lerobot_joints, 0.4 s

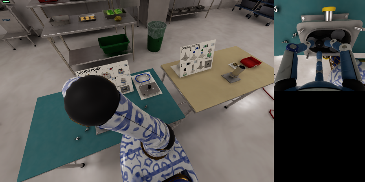R joints -75 28 -38 119 25 41 143, 349 265 167, 0 -1 -100, -53 -85 0, 34, tips 0 -25 147, 22 12 147, -22 12 146. Torso joints 594. Base. Head -20 54. Camera 8 126 808, 55 -20 -81, -34 -94 0
{"j1.pos": -74.6, "j2.pos": 27.7, "j3.pos": -38.0, "j4.pos": 119.1, "j5.pos": 25.0, "j6.pos": 41.3, "j7.pos": 143.0, "grip.pos": 24, "thumb_x.pos": 0.0, "thumb_y.pos": -25.0, "thumb_z.pos": 146.7, "index_x.pos": 21.7, "index_y.pos": 12.2, "index_z.pos": 146.5, "middle_x.pos": -21.5, "middle_y.pos": 12.5, "middle_z.pos": 146.5, "t1.pos": 594.1, "forward.pos": 0.0, "left.pos": 0.0, "turn_left.pos": 0.0, "pan.pos": -20.1, "tilt.pos": 54.5}

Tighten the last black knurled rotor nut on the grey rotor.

{"j1.pos": -75.4, "j2.pos": 26.6, "j3.pos": -38.8, "j4.pos": 118.6, "j5.pos": 23.9, "j6.pos": 42.7, "j7.pos": 143.9, "grip.pos": 24, "thumb_x.pos": 0.0, "thumb_y.pos": -25.8, "thumb_z.pos": 146.7, "index_x.pos": 22.5, "index_y.pos": 12.9, "index_z.pos": 146.9, "middle_x.pos": -21.9, "middle_y.pos": 13.3, "middle_z.pos": 146.4, "t1.pos": 594.3, "forward.pos": 0.0, "left.pos": 0.0, "turn_left.pos": 0.0, "pan.pos": -20.1, "tilt.pos": 54.5}
